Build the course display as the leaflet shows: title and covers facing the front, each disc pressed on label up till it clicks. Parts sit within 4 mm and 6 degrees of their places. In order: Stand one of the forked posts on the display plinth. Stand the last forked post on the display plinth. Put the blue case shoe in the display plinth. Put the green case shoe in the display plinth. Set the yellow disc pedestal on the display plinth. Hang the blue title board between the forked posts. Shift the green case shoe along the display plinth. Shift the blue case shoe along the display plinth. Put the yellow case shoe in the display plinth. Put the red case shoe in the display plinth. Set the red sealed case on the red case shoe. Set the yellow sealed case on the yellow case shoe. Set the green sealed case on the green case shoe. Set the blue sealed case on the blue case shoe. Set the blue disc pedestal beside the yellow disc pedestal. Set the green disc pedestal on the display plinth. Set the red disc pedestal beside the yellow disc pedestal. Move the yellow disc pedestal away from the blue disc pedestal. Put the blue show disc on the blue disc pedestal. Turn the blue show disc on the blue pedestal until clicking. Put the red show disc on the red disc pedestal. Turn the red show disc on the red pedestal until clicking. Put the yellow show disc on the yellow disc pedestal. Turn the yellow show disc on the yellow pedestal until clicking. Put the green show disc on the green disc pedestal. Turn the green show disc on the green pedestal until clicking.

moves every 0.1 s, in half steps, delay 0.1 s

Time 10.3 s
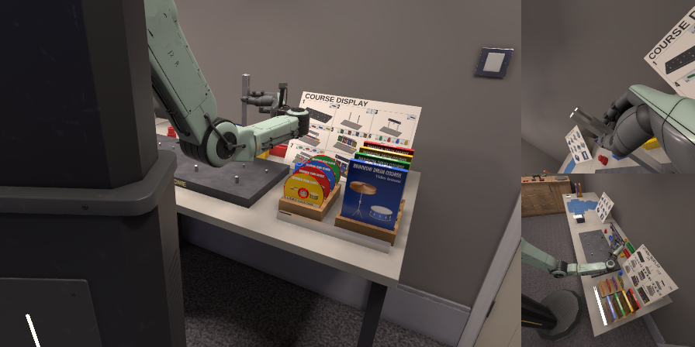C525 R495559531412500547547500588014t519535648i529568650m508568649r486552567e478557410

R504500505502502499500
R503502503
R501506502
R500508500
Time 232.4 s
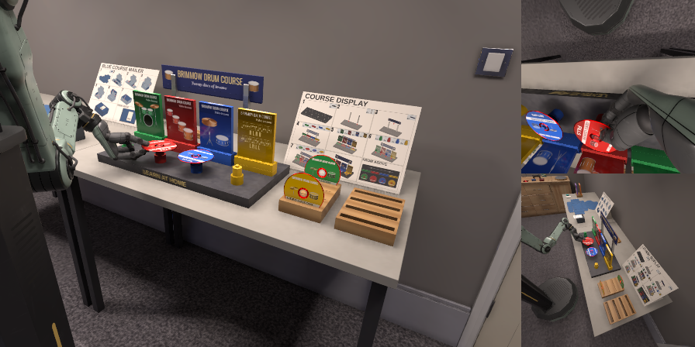C525 R406601514592512537489599495000t519546648i530562650m508562649r487552568e382582420

hold
R497500499t500505498i500498499m500498499
Rt501500500i499500500m500499500
R497500499t500499500i500501500m500501500
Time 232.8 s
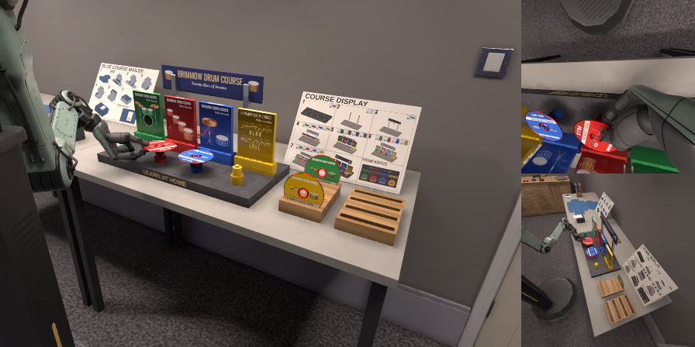C525 R406601514592512537489599495000t519546648i531562650m508562650r487552568e382582419

Rt500499500
R497500499t500499500i500501500m500501500
R495500498t500499500i500501500m500501500
R489500494t500495500i500505500m500505500r500500501
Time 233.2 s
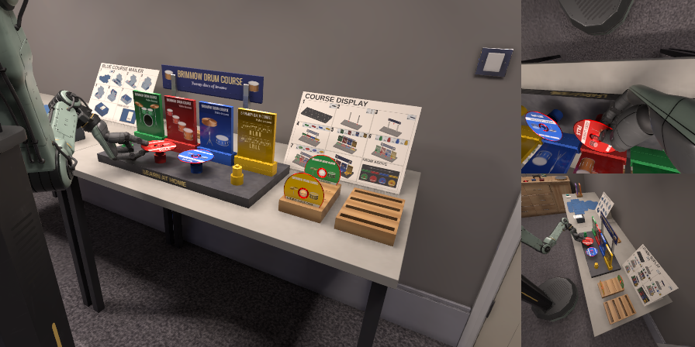C525 R405601513592512537489599495001t519544648i530564650m508563650r487552568e381582419

R481502491t500492500i500511500m500511500r500498505
R475502489t500489500i500513500m500513500r500499506
R471500489501500502500t501488500i500514500m500514500r500499506
R465496496504506509500t501488500i500512500m500512500r500499506
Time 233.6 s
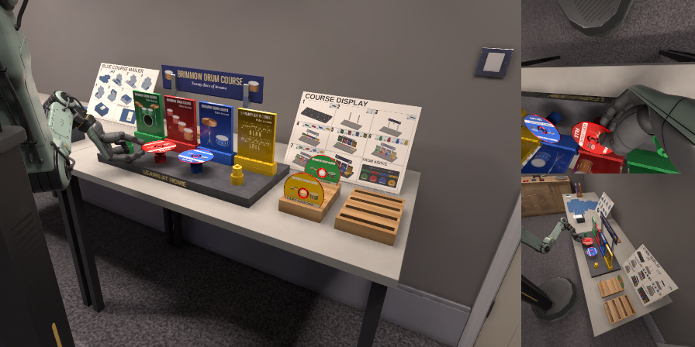C525 R400602511592512537489599495021t519535648i530575650m508575650r487551573e380582419

R462490504507512519500t500488500i500512500m500512500r500498505
R466482518511518533500t500491500i500509500m500509500r500498504
R474476530515524542500t500495500
R486470537519530551500t500499500
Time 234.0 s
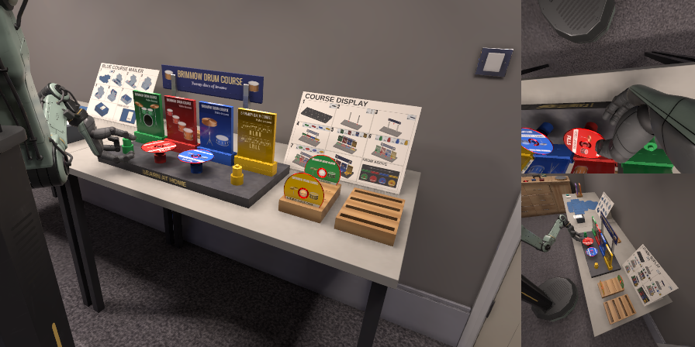C525 R393599513592527529471596504048t519522648i530588650m508589650r487549579e378579426

R502466539520534557500t500501500r500500501
R520466533519534560500
R536468525518532562500
R552472518516532563500
